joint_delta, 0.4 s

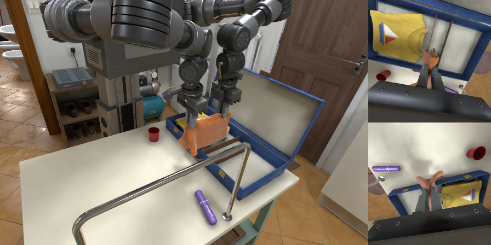R joints 100 5 -107 119 -66 0 125, 387 -21 210, -1 9 -100, -98 20 3, 8. L joints 105 14 -115 121 -68 3 94, 418 131 211, 0 7 -100, 98 -19 -2, 10. Torso joints 825. Base. Camera 787 -514 624, -55 63 -54, 72 69 7

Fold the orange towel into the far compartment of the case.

R500500500500500500498494 L500500500500500500500496 B500500500
